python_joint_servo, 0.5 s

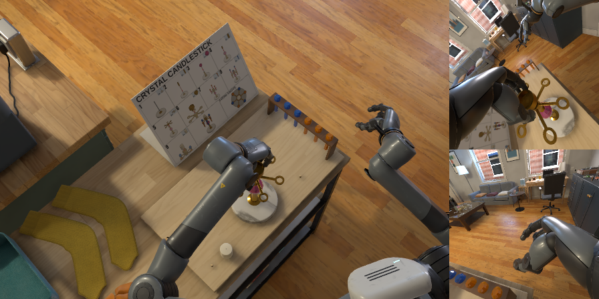R joints -8 43 3 129 4 -79 109, 537 -424 1016, 67 18 -72, 26 -97 0, 29, tips 17 15 124, 26 78 125, 6 43 74, -13 41 66. L joints 66 43 -47 108 83 -73 -2, 539 -36 1066, 0 1 -100, -27 96 1, 47, tips 18 -14 123, 26 -77 125, 6 -77 125, -14 -43 57. Torso joints 657. Camera 67 270 2229, 43 -20 -88, -48 -88 -4
right.servo_j([-0.132, 0.752, 0.059, 2.260, 0.076, -1.373, 1.903])
right.gripper.move(0.029)
right.move_thumb(0.017, 0.015, 0.124)
right.move_index(0.026, 0.078, 0.125)
right.move_middle(0.006, 0.043, 0.074)
right.move_ring(-0.013, 0.041, 0.066)
left.servo_j([1.145, 0.748, -0.819, 1.887, 1.457, -1.274, -0.036])
left.gripper.move(0.047)
left.move_thumb(0.018, -0.014, 0.123)
left.move_index(0.026, -0.077, 0.125)
left.move_middle(0.006, -0.077, 0.125)
left.move_ring(-0.014, -0.043, 0.057)
torso.move(0.657)

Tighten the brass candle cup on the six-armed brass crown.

right.servo_j([-0.132, 0.752, 0.059, 2.258, 0.075, -1.372, 1.903])
right.move_thumb(0.016, 0.015, 0.124)
right.move_middle(0.006, 0.044, 0.074)
left.servo_j([1.197, 0.679, -1.004, 2.053, 0.828, -1.608, 1.251])
left.move_thumb(0.017, -0.015, 0.123)
left.move_index(0.026, -0.078, 0.125)
left.move_middle(0.006, -0.078, 0.125)
left.move_ring(-0.013, -0.041, 0.066)
